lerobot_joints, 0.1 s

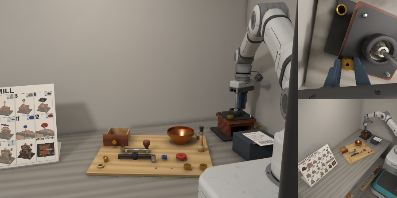R joints 21 61 59 1 62 139, 718 -243 108, -2 3 -100, -34 94 3, 23. Torso joints 512. Base. Camera -391 449 488, 94 -23 -26, -25 -97 -3
{"j1.pos": 20.6, "j2.pos": 61.0, "j3.pos": 58.9, "j4.pos": 1.2, "j5.pos": 61.6, "j6.pos": 138.6, "grip.pos": 21, "t1.pos": 512.3, "forward.pos": 0.0, "left.pos": 0.0, "turn_left.pos": 0.0}

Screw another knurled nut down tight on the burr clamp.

{"j1.pos": 20.6, "j2.pos": 61.0, "j3.pos": 58.8, "j4.pos": 1.2, "j5.pos": 61.7, "j6.pos": 139.1, "grip.pos": 31, "t1.pos": 512.4, "forward.pos": -0.1, "left.pos": 0.0, "turn_left.pos": 0.0}
